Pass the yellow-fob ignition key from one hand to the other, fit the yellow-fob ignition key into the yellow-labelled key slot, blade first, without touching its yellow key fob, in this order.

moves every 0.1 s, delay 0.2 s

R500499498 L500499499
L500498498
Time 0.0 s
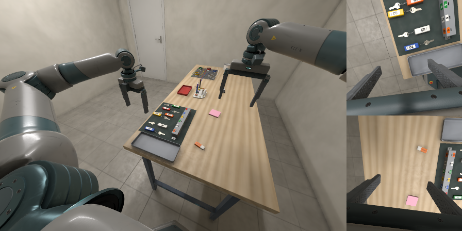C541 R573577367500600500414500552128e606522289 L448601389500600500586500448128e376546344

R500498498e496503502 Le502502502
Re495505502 Le502505502
Re494507502 Le503508503
Re493508502 L501498499e504510503
Re492510502 Le504512503
Re490511502 Le505514504
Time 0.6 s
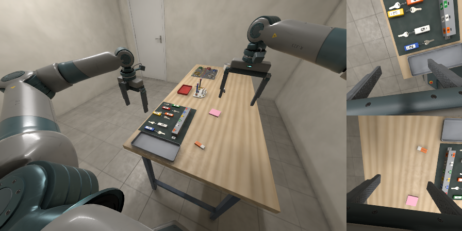C541 R573574367500600500414500552128e605521289 L448599388500600500586500448128e377546344

Re489512502 Le505516504
Re488513502 Le506517504
Re488514502 Le506517504
Re487514502 Le506517504
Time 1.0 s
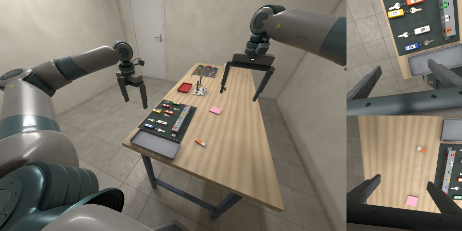C541 R573567367500600500414500551128e602518289 L448592389500600500586500449128e378544345

Re486514502 Le506517504
Re485515502 Le507517504
Re484515502 Le507518504
Re485514502 Le507516504
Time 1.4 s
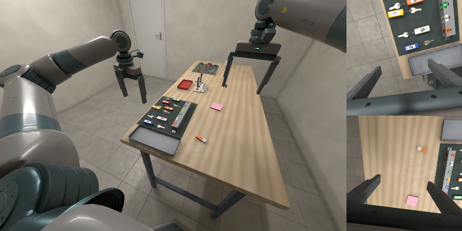C541 R573558367500600500414500551128e599514289 L448583389500600500586500449128e379541346

Re486513503 Le506514504
R501500498e487511503 Le505511503
Re489509503 L500500499
hold
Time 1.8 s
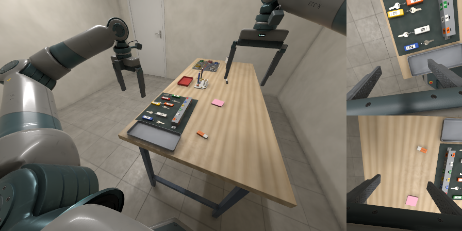C541 R573550367500600500414500552128e595509289 L448574389500600500586500448128e381538347

Re493505503 Le503504502
L501499498
hold
hold
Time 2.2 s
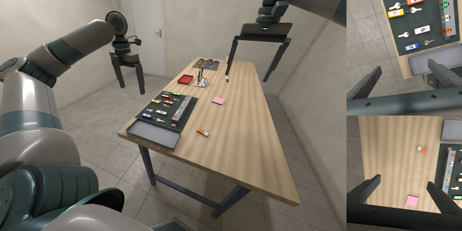C541 R573547367500600500414500551128e594508289 L448571389500600500586500449128e382536347

hold
R496502501501502501497 L501499499500499499500
R490506504502505503488 L503499499499499498491
R480512510503511505500 L505500499497497497500
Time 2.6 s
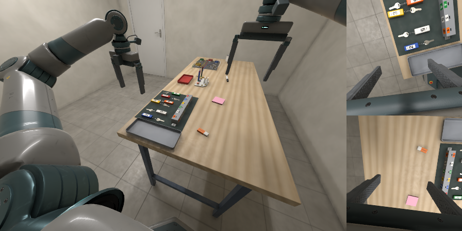C541 R573546368500600500415500552125e593507289 L448571389500600500586500449128e382536347

R472517515504515508490 L508500499495496495494
R465521519504518510500 L510500499493495494500
R462523521504520511490 L510500499493495493493
R461523521504521512500 L510499499493495493500
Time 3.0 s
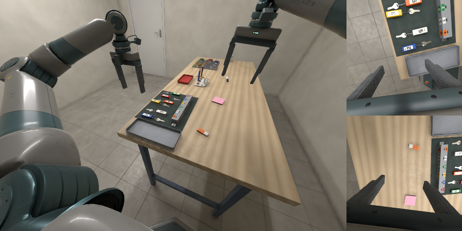C541 R565552373493600504424491564106e593511292 L450571389505600494588493452113e382536348

R461523521504521512490 L510499499493495493493
R461523521503520513500 L511499499493494493500
R461523521503520513491 L511499500493494494493
R461523521502520513500 L511499500492495494500
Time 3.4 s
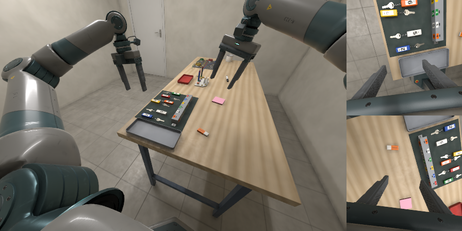C541 R551560381481598512444479580086e591517295 L454571389514598486589482459099e383537349

R461522521502520514490 L511499500492495494493
R461522521501520514500 L511499499492495493500
R462522521500519515490 L510499499492495493493
R462522520500519515500 L510498499492495494500
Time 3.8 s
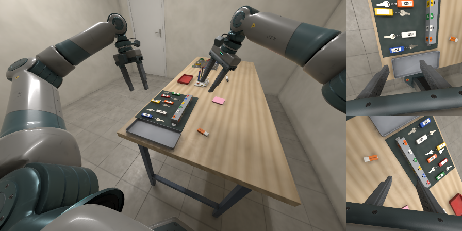C541 R538568389470593520469471590067e590524298 L457571389522595478590472467085e385538350

R463522520499519515491 L510498500492495494493
R462522520499519515500 L510498500492495494500
R463521520498518516493 L510499500492495494493
R463521521498518516500 L509499500492495494500
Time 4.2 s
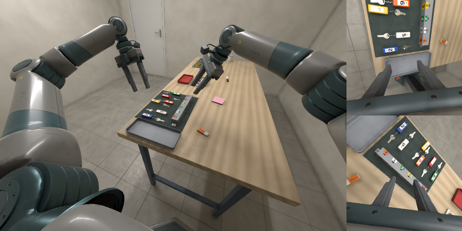C541 R525576397459587527495469595048e586532302 L461571389530590470589462476071e386539351

R463521520497517517500 L510498501492495495493
R463521520497517517500 L510498500491495495500
R464522520496517517500 L509498500491495495493
R464521519496516517500 L509498500491495495500
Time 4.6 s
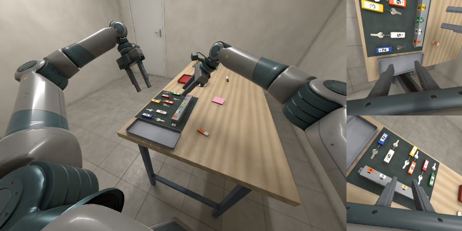C541 R512584405449580533521474594041e582541305 L464571390538585463588455485057e387540352

R464521519495516518500 L509498501491495495493
R465522519495515518500 L509498501491496495500
R466524518494514518500 L509498501491496495494
R471530516495512515500 L508498501492496495500
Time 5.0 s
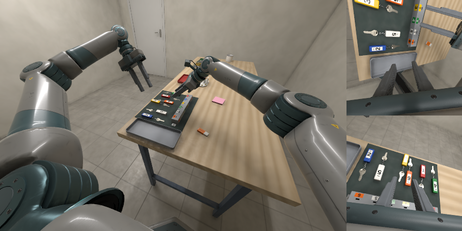C541 R500592412441570539543486589041e575551308 L467571391545578456586449496043e389541353

R476534512496510512500 L507498501493496496500
R485531507498507508500 L505498500495497497500
R493523502 L504498499496498498500
R498512500
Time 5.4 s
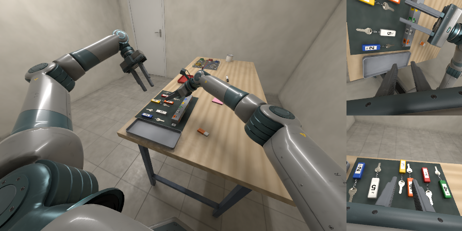C541 R491603417435563543555499584041e567561309 L469571391550571451583444504037e391543354

R499505498500500501500 L501498499499500499500
hold
R500499498
hold
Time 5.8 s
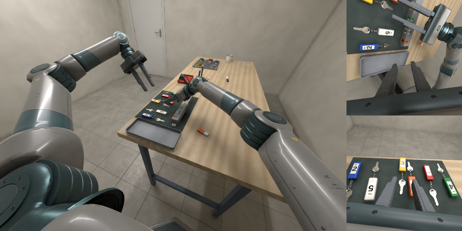C541 R491607418434562544555500583041e566564309 L470570391552570450582443506037e391543355

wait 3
R501497496 L501498497
hold
R501497496 L501498497
hold
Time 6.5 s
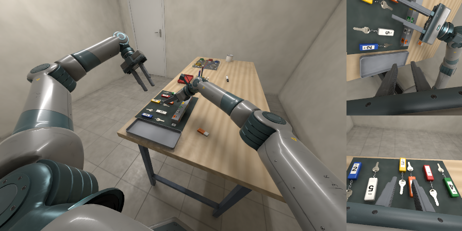C541 R491607418434562544555500583041e567564309 L470570391552570450582443506037e391543355

hold
hold
R500501498500500500486
R500503497500500500474
R499508497500499500500
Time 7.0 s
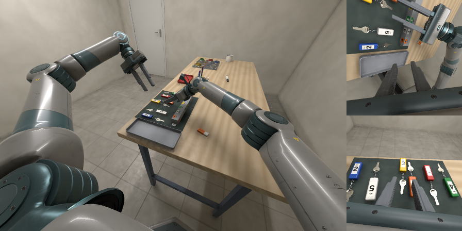C541 R491606417434562544555500583041e567564309 L470570391552570450582443506037e391543354

R500510497
R500512498
R500512498
R500510498
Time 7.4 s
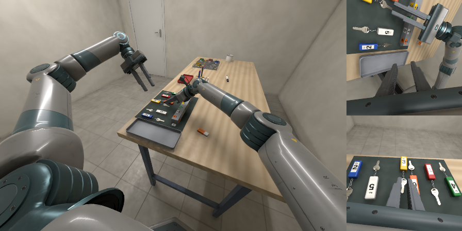C541 R490609417434562543555500584015e567566309 L470570391552570450582443506037e391543355

R500506498
hold
hold
hold
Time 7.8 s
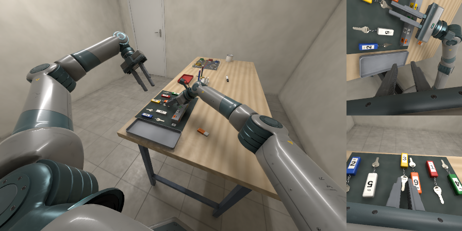C541 R490613417434562543555500584015e566568308 L470570391552570450582443506037e391543354

R501499497
R501500497
R501502498
R500503498
R500504498
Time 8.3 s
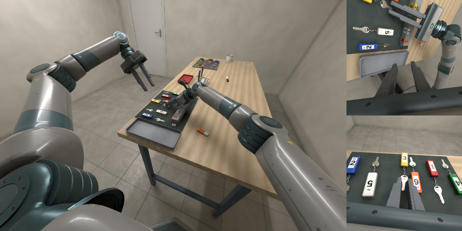C541 R491613417434562543555500584015e566568308 L470570391552570450582443506037e391543355

R500505498
R501506498
R500498498
hold
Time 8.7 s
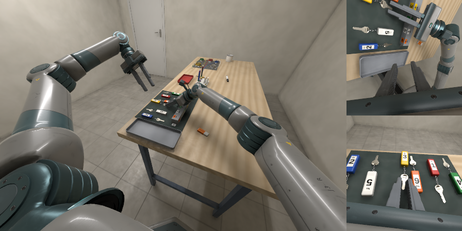C541 R490615417434562543555500584015e566570308 L470570391552570450582443506037e391543355

hold
hold
hold
hold
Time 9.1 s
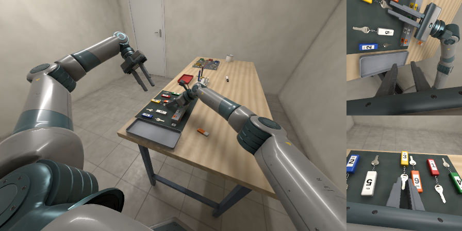C541 R490615417434562543555500584015e566569308 L470570391552570450582443506037e391543355

R501499497501500500485
R501500497
hold
R501500498
hold
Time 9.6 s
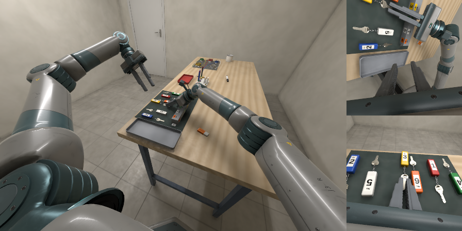C541 R490615417434561543555500584007e566569308 L470570391552570450582443506037e391543355

hold
hold
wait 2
R501497496499500500500 L501499499499500499496
R501492494498500499500 L502498500497499499490
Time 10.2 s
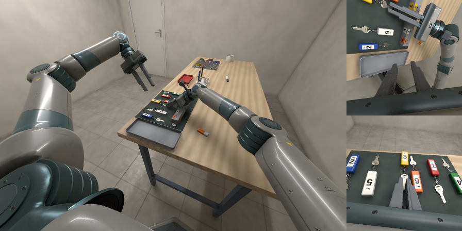C541 R490615417434561543555500584007e566570308 L470570391552570450582443506037e391543355

R501481488495501499500 L504498501495498498500
R501469483492503498500 L506497501492497497496
R501460476488504498500 L507497502491496496500
R501458472484505498500 L508497502490496495500
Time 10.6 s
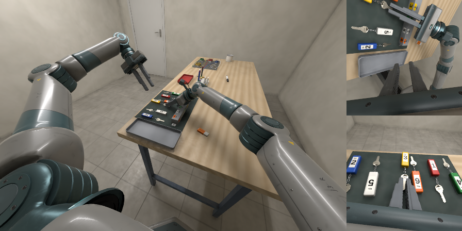C541 R490611415435563542555502583007e569565308 L471570392553567448581442509022e392544355

R499461473481506500500 L508497503489496495500
R498468476480508503500 L507498503489497495500
R497475481481509506500 L507498504489497495500
R497481484482510509500 L507497504489497495497
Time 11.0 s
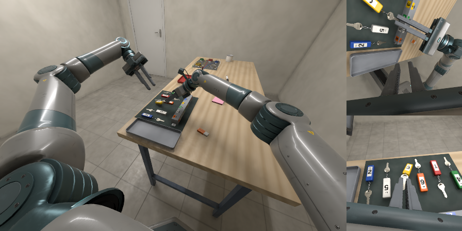C541 R490598407438571533561517577007e571553308 L473569393559557443577440521023e394546357

R497484487482511510500 L507497504489497495500
R497485487482512511500 L506497504488497496500
R497484488482511511500 L506497505488497496500
R496481489483511512500 L506497505488497496500
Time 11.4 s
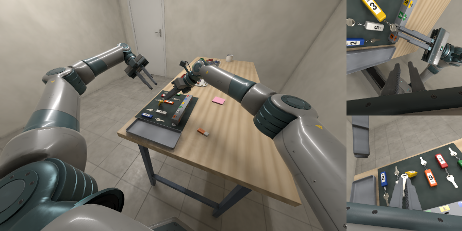C541 R489592402434571526567539563007e571550308 L475569395564545438573439531023e398549359

R496477491484511513500 L507497504489498495500
R497474491485512514500 L507497502489498495500
R500475487486512515500 L512499498490498496500
R504476482487513515500 L516501493491498497500
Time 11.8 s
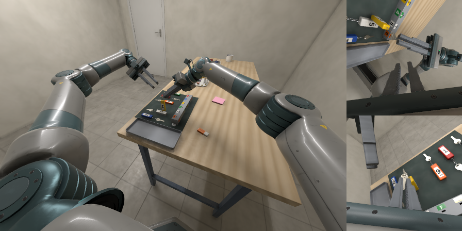C541 R487586399427565522567560544007e574550307 L477568397568533434569441542020e402552361

R511478475489513514500 L517503489494499498500
R517480470492513512500 L516503487
R519482470495511508500 L512502487
R518485473497508505500 L510501489
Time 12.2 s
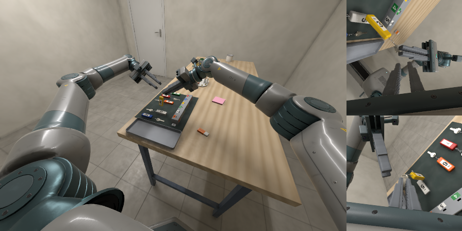C541 R489578393421556525561576524007e590550303 L482569395570524433567444549020e401555361

R513489480498505502500 L507501492
R509493487499503501500 L504501495
R505496492e506500497 L502500497e505520502
Re503499498
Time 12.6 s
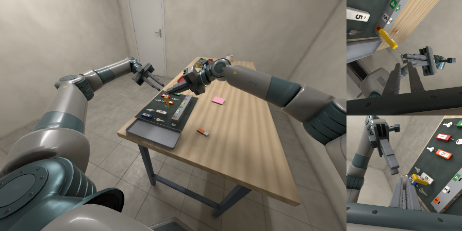C541 R494573386420552531558580515007e601547297 L485570392570524433566444549020e400555361

hold
hold
hold
hold
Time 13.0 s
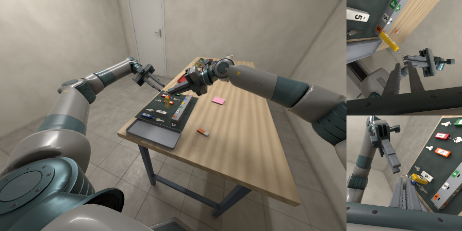C541 R495573384420552532558580514007e602546296 L485571392570524433566444549020e400560361

L503500496
L505501493
L509502490
L511503488
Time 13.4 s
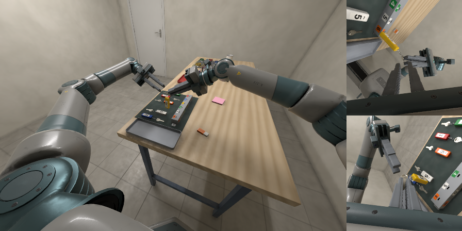C541 R495573384420552532558580514007e602546297 L486571391570524433566444549020e400561360

L512504487
L510504488
L508503491
L506501493
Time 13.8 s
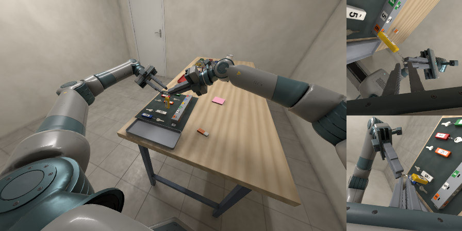C541 R495573384420552532558580514007e602546297 L490573387570524433566444549020e398562360

hold
hold
hold
L500499498500500500480
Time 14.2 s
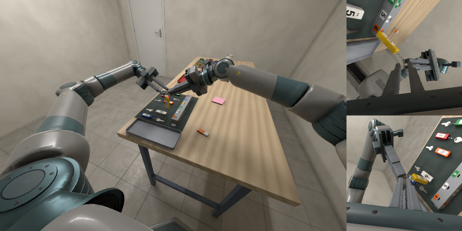C541 R495573384420552532558580514007e602546297 L491573386570524433566444549020e398562359

hold
hold
hold
hold
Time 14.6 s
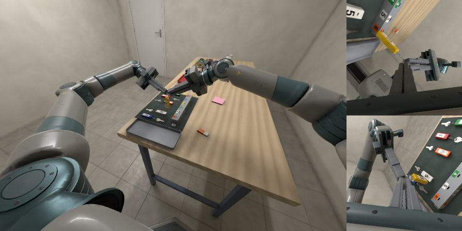C541 R495573384420552532558580514007e602546297 L491573386570524433566444549001e398562359

hold
R501499499501501500515
hold
hold
hold
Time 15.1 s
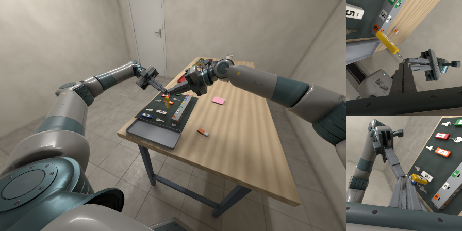C541 R495573384421551532558580514022e603546296 L491573386570524433566444549001e398562359

R504497497500500500504
R510493494
R521487490500500500506 L501499499500500501500
R534482484 L502499499501501502500
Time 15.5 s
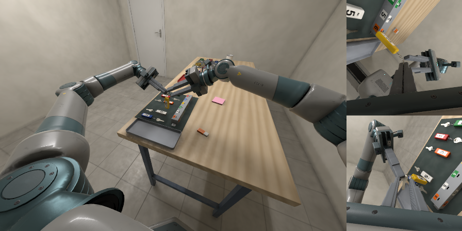C541 R496573384421551533558580514026e604545296 L491573386570524433566444549001e398562359

R545479478500499500505 L503499498503503505500
R553478474 L504500498505506508500
R557478472 L505501499508509512500
R558478472 L506502500510510515500
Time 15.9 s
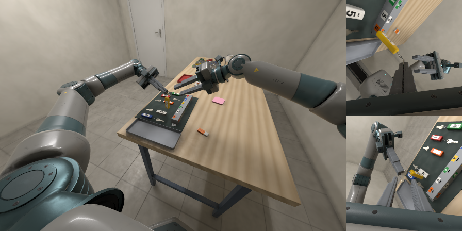C541 R510566378421551533558580514037e615543288 L492573386567529431570446546001e400561361

R559478471 L506502502511511517500
R559477471 L506503504512511517500
R557478472499499500503 L506503506513510517500
R552480474 L506503508514510517500
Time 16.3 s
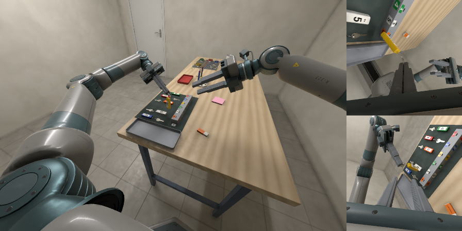C541 R530559368421551533558580514037e628542276 L493575387551548428584455530001e411555366

R542484479 L506502510515509516500
R530488484500500500500 L506503512515509516500
R518493490 L507503514516508515500e535475506
L507504516517508515500e536472505
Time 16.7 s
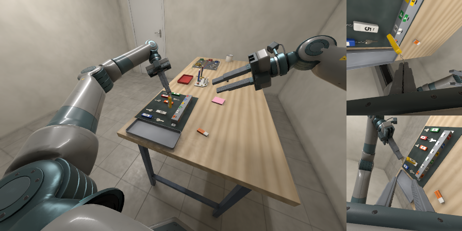C541 R545553361420551532558581514040e636542266 L495576391532568434594468513001e422548369

L508504519518507514500e534470503
R501498498 L509504520519507514500e532469500
L511504522520506513500e530467498
L512504524521506511500e529469498
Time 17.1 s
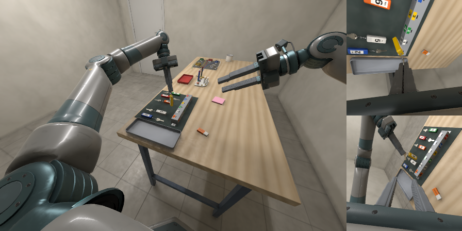C541 R547552360420551532558580514040e637541265 L498578397514584447599483500001e433537370

L515504526521506509500
L517505528522507507500
L521505529522508504500
L524505529522509501500
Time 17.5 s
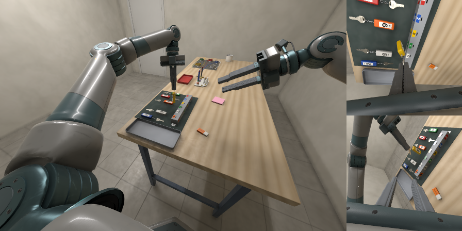C541 R547552359420551532558580514040e637541265 L503580406501595468599496490001e441529369

L526505528521510499500
L528505527521512497500e511496499
L529505527521512496500
L531506527520512494500
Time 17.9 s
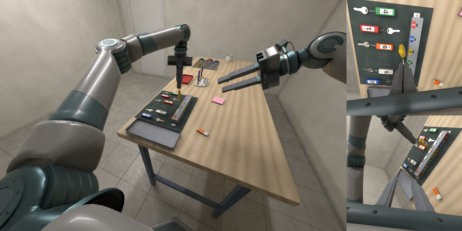C541 R547552359420551532558580514040e637541265 L512582416499600493597500477001e446526368

L532507525520512493500
L532509523520512493500
L525511514519510493500
L513514501516506494500
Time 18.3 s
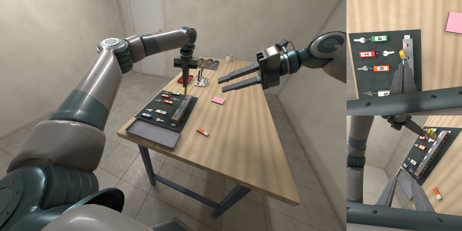C541 R547552359420551532558580514040e637541265 L523585425506599516593500464001e447527369

L501513489513503494500
L493511481511501495500
L491508477509500495500
L491507476508500496500
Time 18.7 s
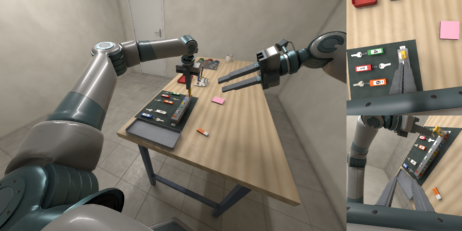C541 R547552359420551532558580514040e637541265 L525589424514594532591501458001e437530369

L491507477507500496500
L491509477507500497500
L491510478506500497500
L491511479505500498500
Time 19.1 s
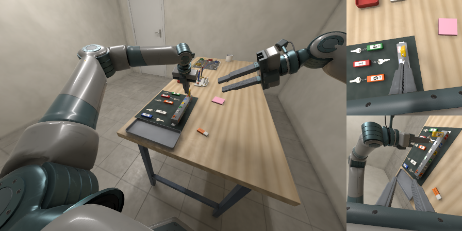C541 R547552360420551532558580514040e637541265 L522592417519589541591500459001e427532368

L493511483
L496510488
L498508493
hold
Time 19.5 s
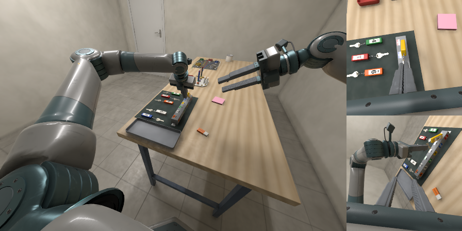C541 R547552360420551532558580514040e637541265 L519596411520587545591500459001e422534367

L499502498
hold
hold
hold
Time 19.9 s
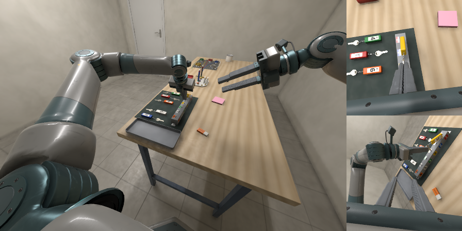C541 R547552360420551532558580514040e637541265 L519598410520587545591500459001e421535367

hold
hold
R500500499
hold
R500500500
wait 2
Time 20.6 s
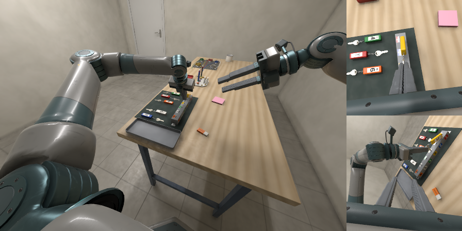C541 R547552360420551532558580514040e637541265 L519598410520587545591500459001e421535367

hold
L499501498
L498503498501501499500
hold
L499502499
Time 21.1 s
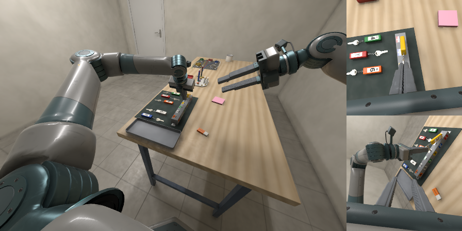C541 R547553360420551532558580514040e637541265 L519599410521587545591500458001e421535367

L500501499500500500500
R500499498 L500500499
hold
hold
